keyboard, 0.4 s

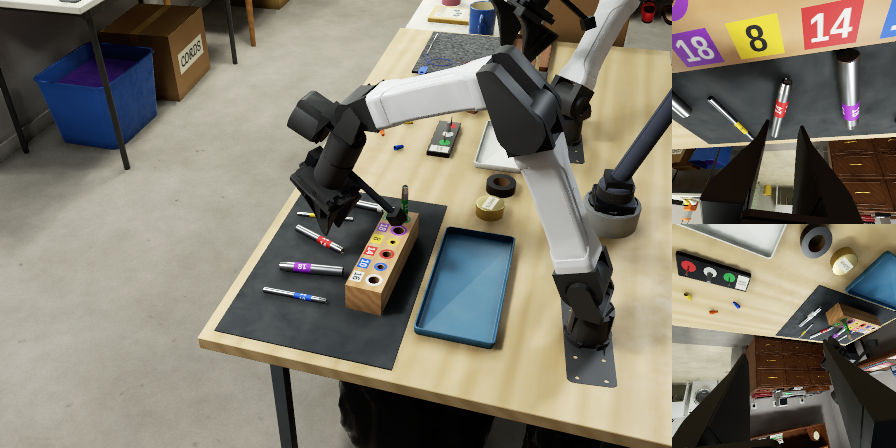R 322 547 1244, -54 82 -19, 32 -1 -95, 75. L -32 733 967, -33 91 26, -67 -3 -74, 30. Camera 790, -2 60 80, 100 4 0

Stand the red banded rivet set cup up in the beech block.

L> a1 f7 i1 q1
